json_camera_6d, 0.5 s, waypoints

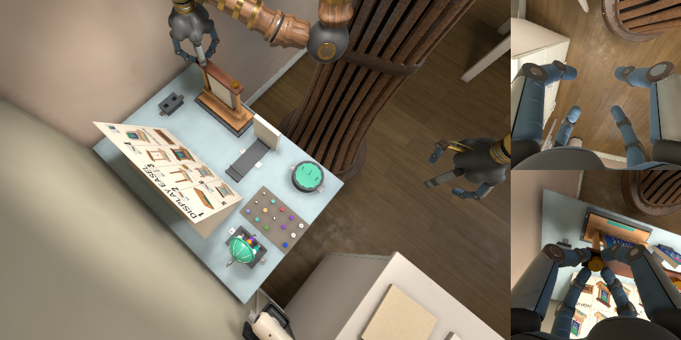R -191 -394 844, 1 30 95, 34 90 -29, 31, tips 0 -25 179, 26 0 179, 0 25 178, -26 0 179. L 584 15 752, 1 30 95, -42 -86 28, 90, tips 0 55 179, 55 0 179, 0 -55 179, -54 0 179. Base. Camera 1740, -1 -30 -95
{"right": {"position": [-0.191, -0.394, 0.844], "rotation": [0.940, -0.328, 0.097, 0.342, 0.895, -0.286], "gripper": 0.031, "thumb": [0.000, -0.025, 0.179], "index": [0.026, 0.000, 0.179], "middle": [0.000, 0.025, 0.178], "ring": [-0.026, 0.000, 0.179]}, "left": {"position": [0.584, 0.015, 0.752], "rotation": [-0.907, 0.404, -0.122, -0.422, -0.863, 0.277], "gripper": 0.090, "thumb": [0.000, 0.055, 0.179], "index": [0.055, 0.000, 0.179], "middle": [0.000, -0.055, 0.179], "ring": [-0.054, 0.000, 0.179]}, "base": [0.000, 0.000, 0.000]}

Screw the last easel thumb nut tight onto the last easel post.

{"right": {"position": [-0.191, -0.394, 0.844], "rotation": [0.967, -0.246, 0.071, 0.256, 0.922, -0.292], "gripper": 0.009, "thumb": [0.000, -0.018, 0.179], "index": [0.020, 0.000, 0.179], "middle": [0.000, 0.020, 0.179], "ring": [-0.021, 0.000, 0.179]}, "left": {"position": [0.584, 0.015, 0.752], "rotation": [-0.907, 0.404, -0.121, -0.422, -0.863, 0.277], "gripper": 0.090, "thumb": [0.000, 0.055, 0.179], "index": [0.055, 0.000, 0.179], "middle": [0.000, -0.055, 0.179], "ring": [-0.055, 0.000, 0.179]}, "base": [0.000, 0.000, 0.000]}
